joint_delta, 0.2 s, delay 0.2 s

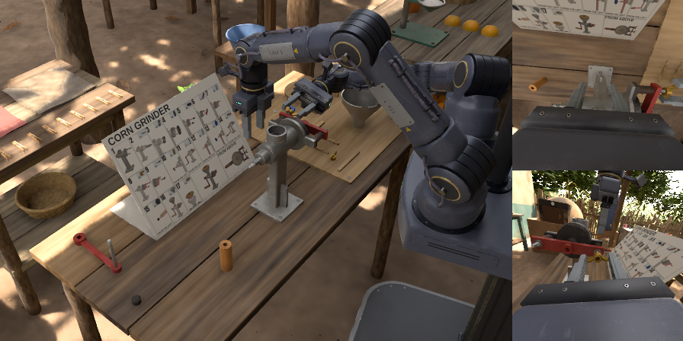R joints 63 102 83 98 143 -40 -95, 520 -55 1015, 25 97 0, 94 -24 26, 41. L joints -18 47 -6 72 -16 67 7, 567 107 1045, 0 0 -100, -25 -97 0, 43. Torso joints 597. Base. Camera 94 1148 1856, 32 -70 -64, -91 -41 -1

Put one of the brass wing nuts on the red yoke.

R490503497500495511503490 B500500500
